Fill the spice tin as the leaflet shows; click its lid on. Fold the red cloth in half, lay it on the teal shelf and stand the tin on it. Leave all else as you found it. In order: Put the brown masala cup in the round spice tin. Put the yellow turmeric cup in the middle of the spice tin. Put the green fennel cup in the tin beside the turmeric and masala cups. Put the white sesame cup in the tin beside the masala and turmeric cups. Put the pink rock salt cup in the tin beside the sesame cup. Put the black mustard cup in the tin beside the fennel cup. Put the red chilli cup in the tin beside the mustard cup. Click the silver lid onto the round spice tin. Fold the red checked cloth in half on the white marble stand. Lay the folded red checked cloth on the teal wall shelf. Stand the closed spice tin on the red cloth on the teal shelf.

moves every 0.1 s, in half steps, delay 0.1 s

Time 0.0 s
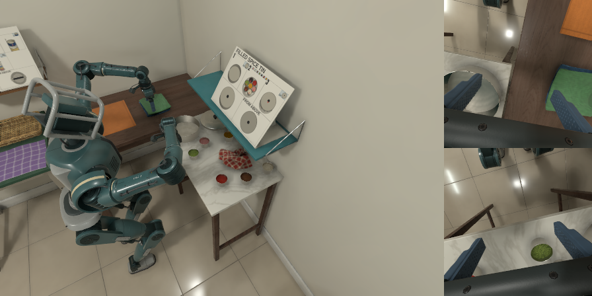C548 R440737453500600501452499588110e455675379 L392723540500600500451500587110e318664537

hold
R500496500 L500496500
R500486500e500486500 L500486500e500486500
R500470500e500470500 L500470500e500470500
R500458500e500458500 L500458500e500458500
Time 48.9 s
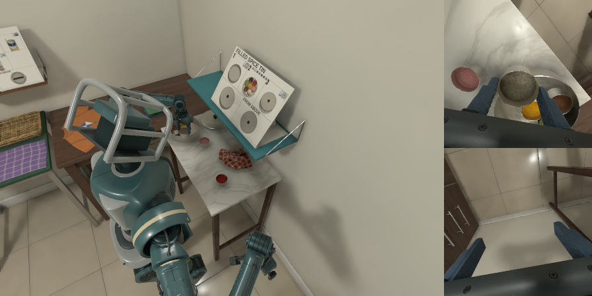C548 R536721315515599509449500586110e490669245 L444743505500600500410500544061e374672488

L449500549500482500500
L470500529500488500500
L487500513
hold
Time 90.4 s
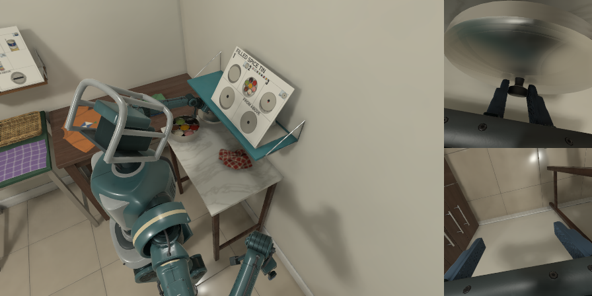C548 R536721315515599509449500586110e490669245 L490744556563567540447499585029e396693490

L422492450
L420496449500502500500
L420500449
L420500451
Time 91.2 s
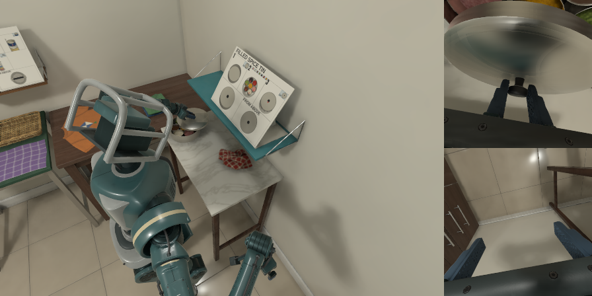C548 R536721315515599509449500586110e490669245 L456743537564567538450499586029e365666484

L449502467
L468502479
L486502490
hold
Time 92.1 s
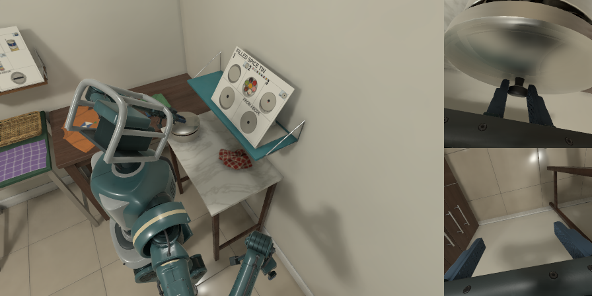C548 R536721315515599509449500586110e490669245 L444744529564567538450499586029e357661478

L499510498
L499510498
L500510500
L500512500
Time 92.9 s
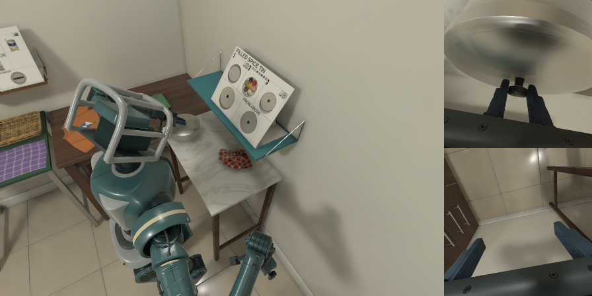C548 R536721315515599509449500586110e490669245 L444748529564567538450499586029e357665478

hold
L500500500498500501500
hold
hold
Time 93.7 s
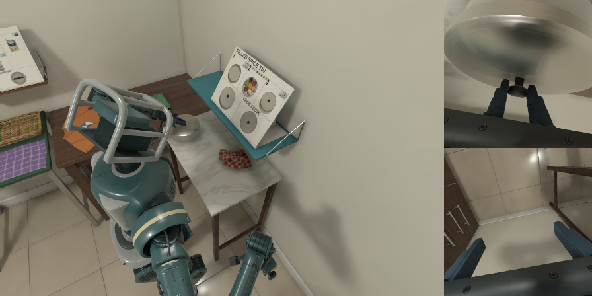C548 R536721315515599509449500586110e490669245 L444750529564567538450499586029e357665479

L499514498
L497518499
L497524499
L497530499
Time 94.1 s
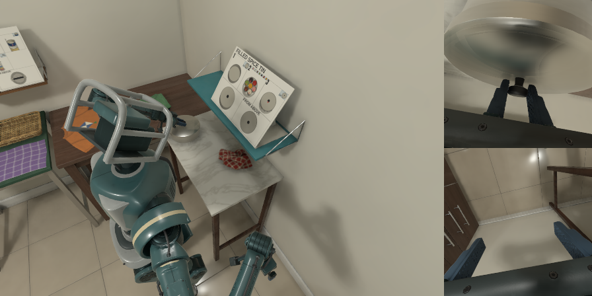C548 R536721314515599509449500586110e490669245 L444750529565566538450499586029e357667478

L497532499
L495536497
hold
L495536497
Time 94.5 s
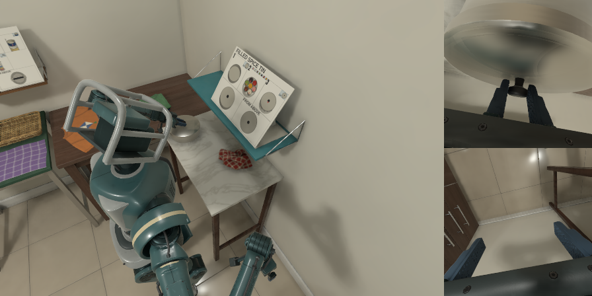C548 R536721314515598509449500586110e490669245 L444750529566564539450499586029e356669478

hold
hold
hold
L497534497
L497540497
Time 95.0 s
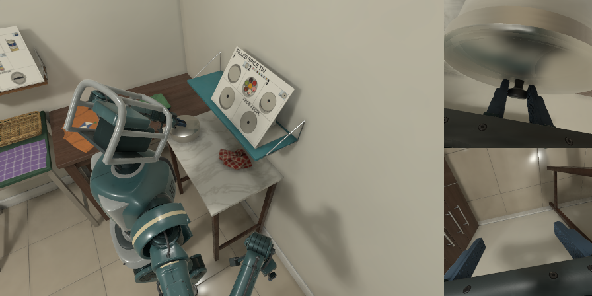C548 R536721314515598509449500586110e490669245 L444751529566564539450499586029e356670478

L497542497
L495540497
L497542497
L497544497
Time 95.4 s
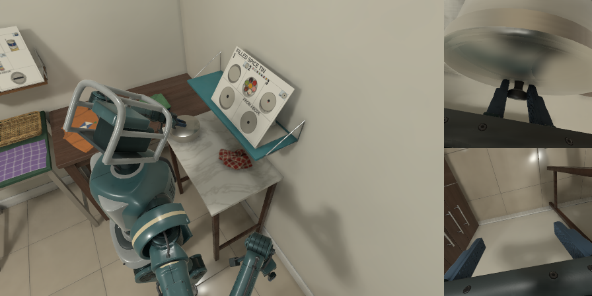C548 R536721314515598509449500586110e490669245 L444752530566563540450499586029e356671478

hold
hold
hold
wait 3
L495526497
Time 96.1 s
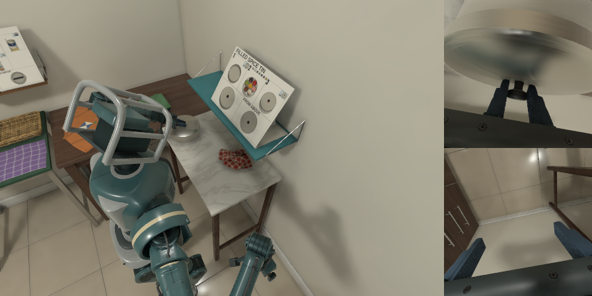C548 R536721314515598509449500586110e490669245 L444752530567563540450499586029e356671478

L497510497
L497502499
L499496498
L499492498
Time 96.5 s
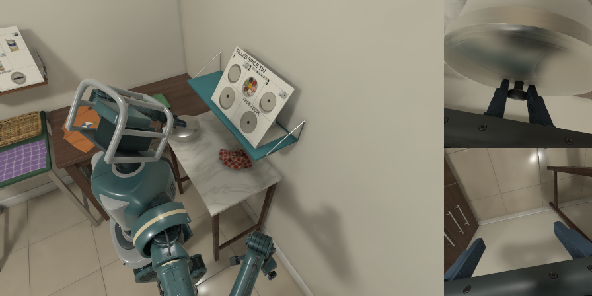C548 R536721315515599508449500586110e490669245 L444752529565566538450500586029e357668479

L500486500
L501480502
L502478499
hold
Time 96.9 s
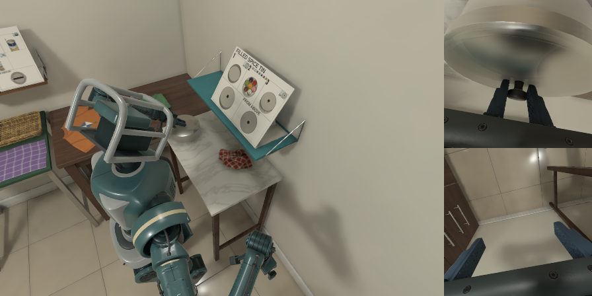C548 R536721315515599508449500586110e490669245 L443751529564568537450500586029e358665479

hold
hold
hold
L498500501
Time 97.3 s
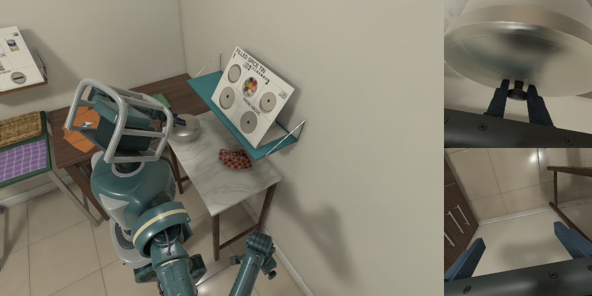C548 R536721315515599508449500586110e490669245 L444750529564567537450500586029e358665479

L498506501
L500510500
L501510497
L499504498
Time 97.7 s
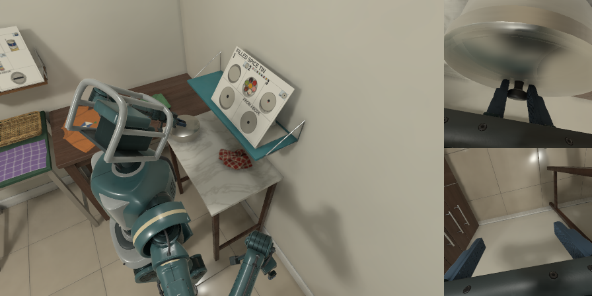C548 R536721315515599508449500586110e490669245 L444752529564567538450500586029e358666479

L499502498500500500521
hold
hold
hold
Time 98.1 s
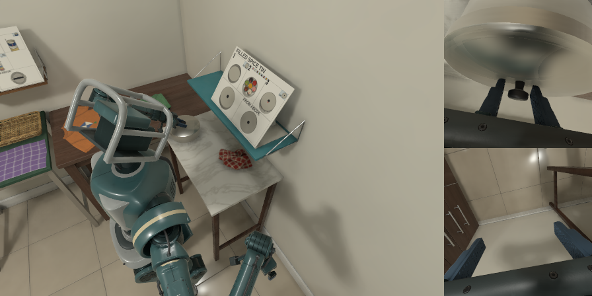C548 R536721315515599509449500586110e490669245 L444752529564567538450500586046e358667479

L497500499
L493490498
L491474497
L484450491
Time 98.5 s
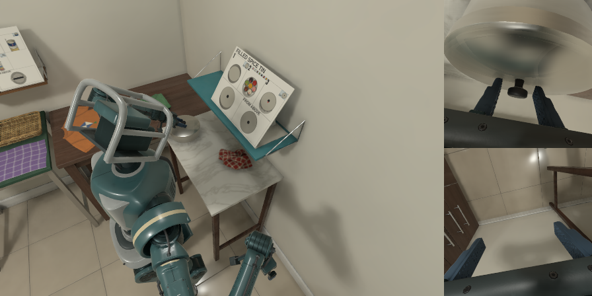C548 R536721315515599509449500586110e490669245 L443750529564567538450500586050e357666479

L482428485500500500540
L497410480498496494500
L519402475494492489500e486440471
L534396470489488487500e488446470
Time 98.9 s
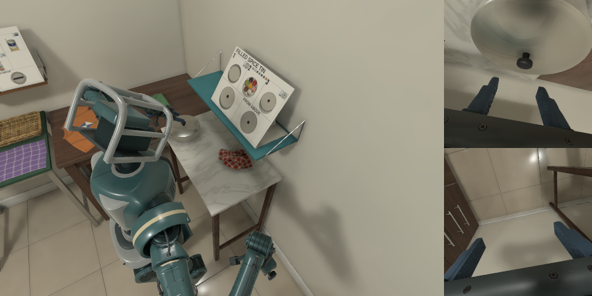C548 R536721315515599509449500586110e490669245 L441734525565566538447502585065e354653474

L540392468487486485500
L542390467486486484500
L544388468488484483500
L547390471485482482500
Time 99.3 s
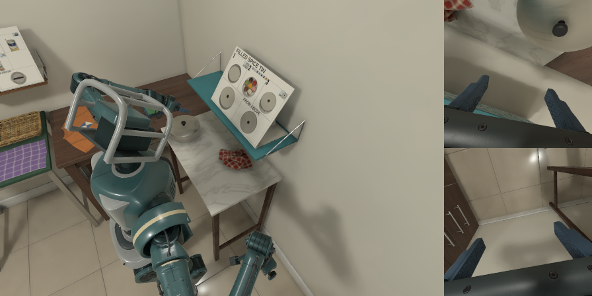C548 R536721315515599509449500586110e490669245 L449710518568562539440517578090e352641468

L551390481480480479500
L556392492473476475500
L563396504465472472500
L567404518459466467500
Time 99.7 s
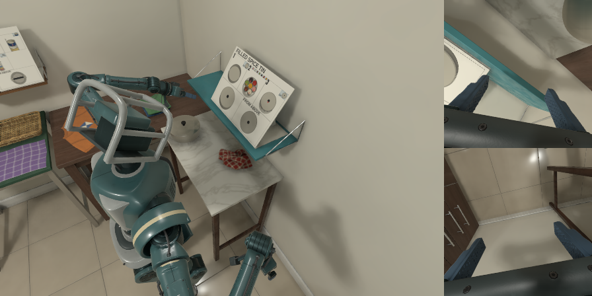C548 R536721315515599509449500586110e490669245 L460686515570558541432539562090e352640466

L565416525459466467500e542560562
L552438523468474475500
L530462515480484484500
L521472512485488488500e528558533
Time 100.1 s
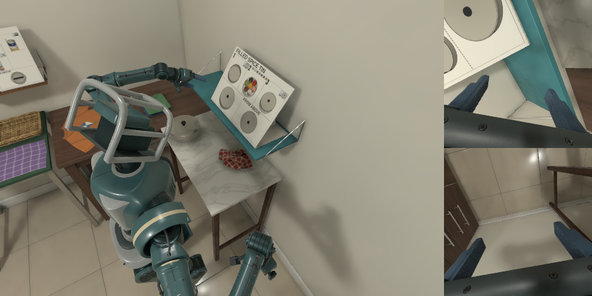C548 R536721315515599509449500586110e490669245 L472671519573555541432566532090e359651477

L522474509488490489500e547602545
L520478515488488489500e573632547
L516480518486486490500e573608535
L525470519480482485500e592580528
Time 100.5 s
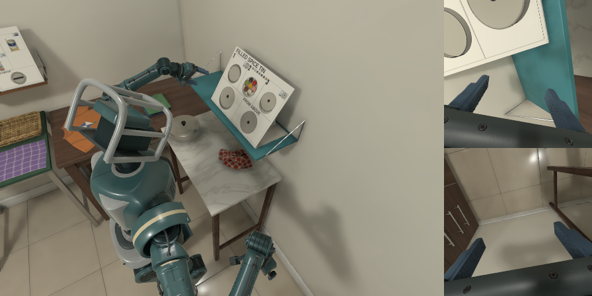C548 R536721315515599509449500586110e490669245 L476665522573553542435574519090e370671486

L541450522471476478500e619560528
L558444527464472474500
L570452533464472474500
L575466536469474477500
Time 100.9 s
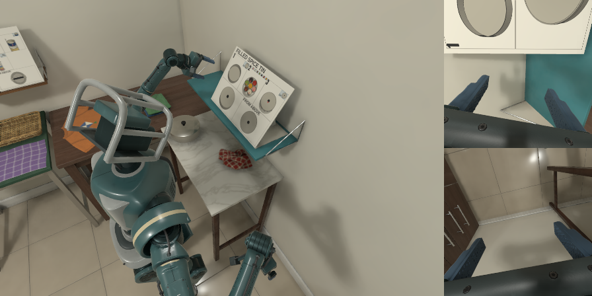C548 R536721315515599508449500586110e490669245 L487654527574551543447584491090e394683492

L577496533480484485500
L570524525494494494500
L556530515
L537520502
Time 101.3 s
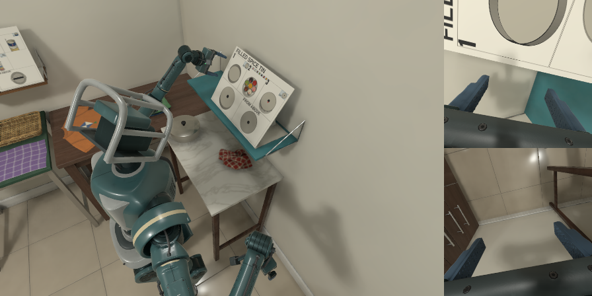C548 R536721315515599509449500586110e490669245 L502654533574550544456586475090e413683492

L526510489
L519506481
L516502478
L514500478
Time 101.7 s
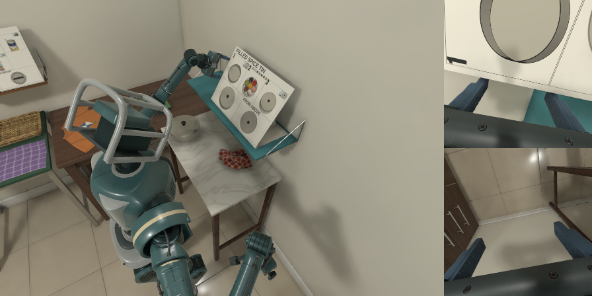C548 R536721315515599509449500586110e490669245 L508656530575550544457587475090e417684491

L514500478
L511500482
L506500487
L503500495
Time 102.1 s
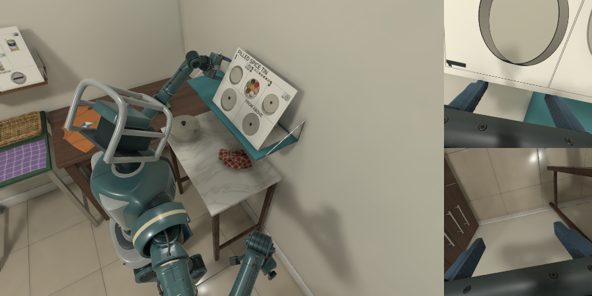C548 R536721315515599509449500586110e490669245 L510656526574550544456587476090e419685490

hold
hold
R503504509504504499460 L491500510497500499500
R508508525508510499460 L479496513
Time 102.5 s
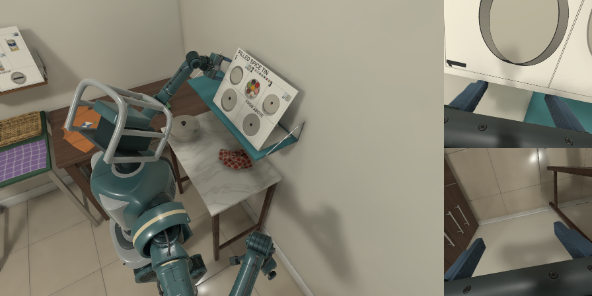C548 R536721315515598509450500586110e490669245 L510656526575550544457587476090e419685490

R515514546514518497460 L459482503
R524520564521524495460 L444472483
R527524575527530493460 L428474463502508506500e442488509
R531524580529534492460 L425490447507518515460
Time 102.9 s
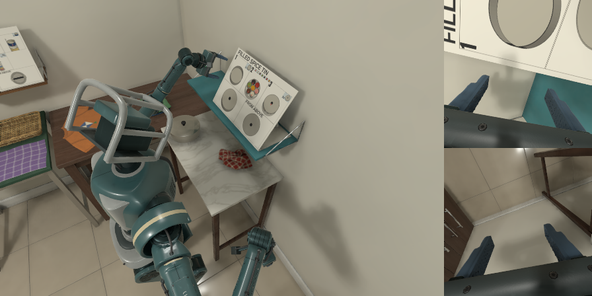C548 R540725326520596519463490592076e495669248 L500652525575550543457587475090e413684491

R532524582529534492466 L440526442514530523460
R532524582529534492500 L461564439521540531460
R528522577527532493500 L471582440522546535460
R527520569525528494500 L474584441522546535500
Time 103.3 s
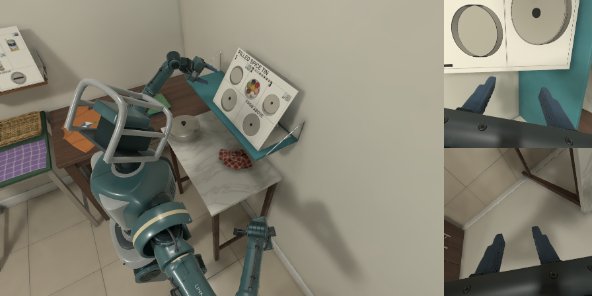C548 R547730344531589532486471595040e506670254 L489661512574559532438579498065e399684492

R521514550520520496500 L471586440522548535500
R513510532512514498500 L471586440520548535500
L470584441520546535500
R501502504502502499500 L470584443522546535500
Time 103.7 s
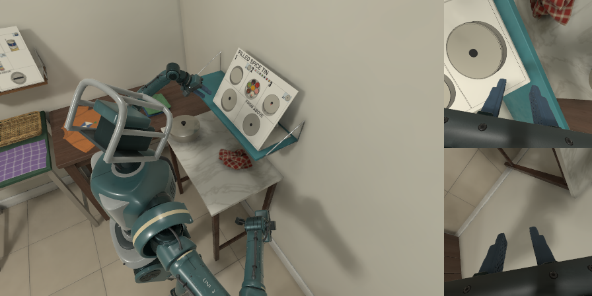C548 R551733353539584538498460592037e513673260 L482679500566573519426558534038e387685490

L470584443522546533500
L469582445520544533500
L467584446520544535500
L467584446522546535500
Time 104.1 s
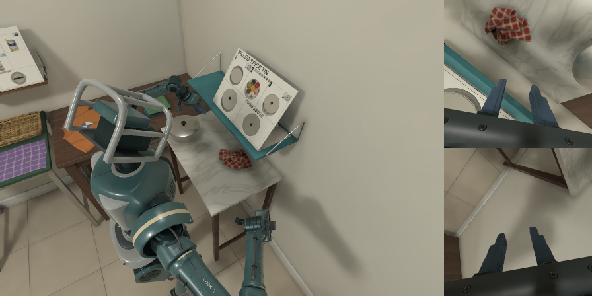C548 R551733353539584538498459591037e514673260 L475697488551585512432531566038e381684489

L469576451521542531500
L473566456518538528500
L481548468511526520500
L489528480506516513500
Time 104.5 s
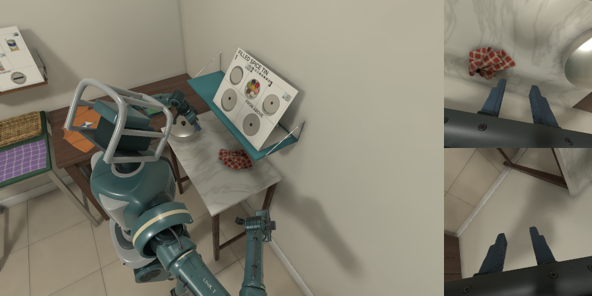C548 R551733353539584538498459591037e514673260 L469713477535593513451506587038e381686488

L495514491
L499504498501502502500
hold
hold
hold
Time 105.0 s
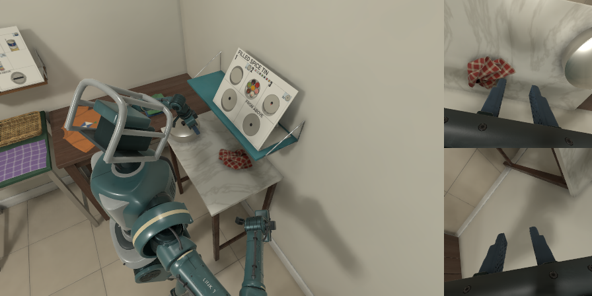C548 R551733353539584538498459591037e514673260 L468716476532594513456502590038e382688488

B500504500
B500510500
B500517500
B500523499
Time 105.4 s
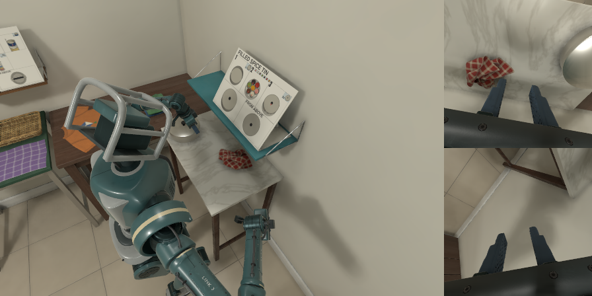C548 R550733356539584538498459591037e513673262 L467715478532594513455502590038e381688490

L498500501 B501528499
B501532499
B500533500
B500533499
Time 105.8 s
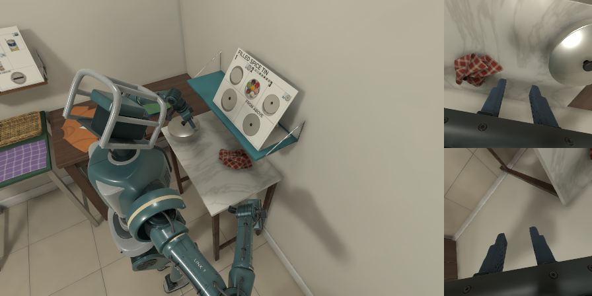C548 R544733366539584538498459591037e507673272 L461715489532594513456502590038e375687500

B500532499
R502500499 B501529499
B501524500
B500518500
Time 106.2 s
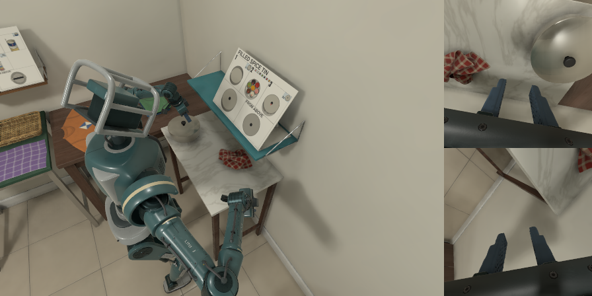C548 R537733378539584538498460591037e500673284 L454716501532594513456503590038e369687513

B500512500
hold
hold
hold
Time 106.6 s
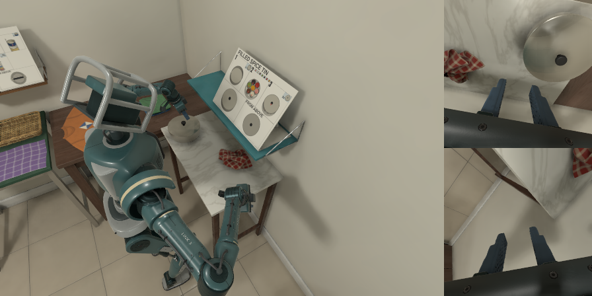C548 R535733382539584538498460591037e497673289 L452716505532594513456503590038e366687518

hold
hold
hold
hold
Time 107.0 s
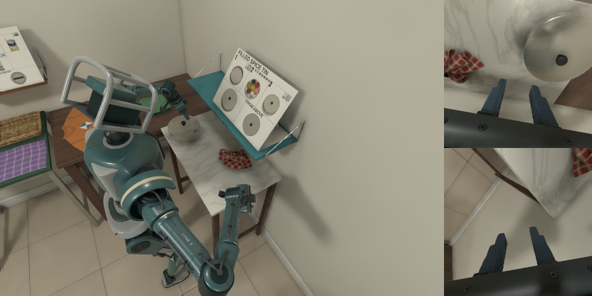C548 R535733382539584538498460591037e497673289 L453716504532594513456502590038e366687517

R498504513505502503500 L509506497
R496508531510504505500 L520516491501502496500
R494514559518508509500 L539532485502502493500
R491520585527512512500 L556548477503502491500
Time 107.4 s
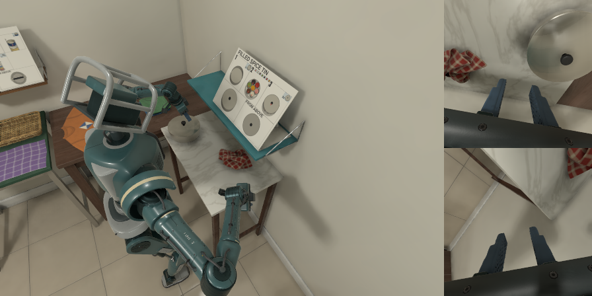C548 R535734386538583541502455589037e499674290 L456718503534593513457503590038e368690517

R489526607533516516500 L573560471502504487500
R487528618538518519500 L584568468503506484500
R486528623540518518500e539552573 L588570466503506484500
R486528623540518518500e530562576 L587570464503506484500
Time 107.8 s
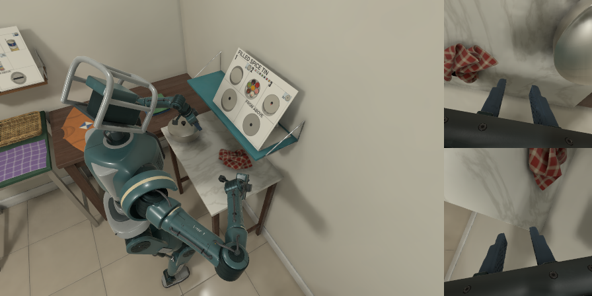C548 R532740410534574557519435574037e508681303 L472731497543589514460505592038e379703515

R488526620540516518500e517572575 L585568465505504484500
R488526620542516518500e503584577 L585568465505504484500
R488524609537516515500e486594570 L576560468503504484500
R490520596532514514500e469604563 L563554473502504487500
